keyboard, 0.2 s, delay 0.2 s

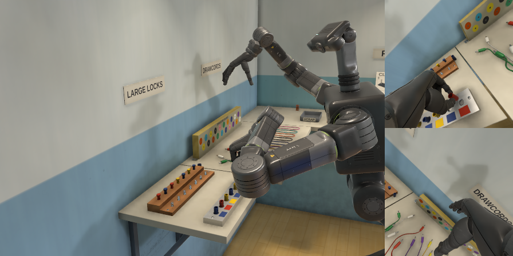R 194 258 1597, 0 100 0, -96 0 28, 96, tips 15 -12 123, 21 106 124, 4 106 125, -13 107 122, -28 104 102. L 159 514 1244, -2 100 1, 92 2 -38, 2, tips 15 -34 124, 17 -57 126, 7 -45 63, -10 -42 56, -22 -42 51. Base. Camera 583, -1 28 96, 100 4 0

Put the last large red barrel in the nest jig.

L> f2 x2 thumb 0 1 0 index 0 -2 1 middle 0 0 3 ring 0 0 2 little 0 1 1
